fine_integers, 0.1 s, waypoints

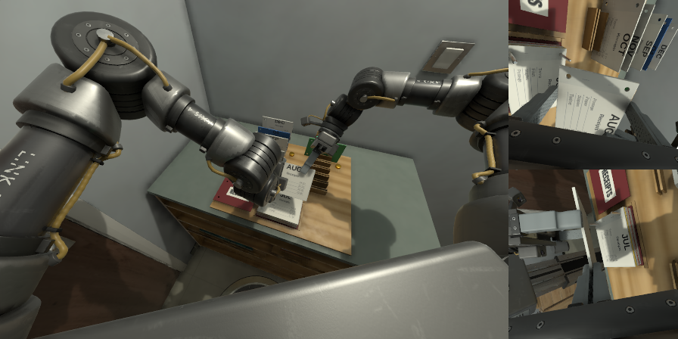R 430 -232 191, -43 60 -67, 61 -36 -71, 3. L 433 -150 166, 54 -47 -70, 61 -36 71, 104. Base. Camera 125 -14 613, 62 -11 -78, -18 -98 0
42952,-23239,19137,-20777,-10246,1625,298,43333,-14975,16622,20918,11282,3533,10414,0,0,0

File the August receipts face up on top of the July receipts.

43001,-23239,19097,-20771,-10241,1618,1998,43318,-14964,16656,20846,11274,3464,9414,1,0,8
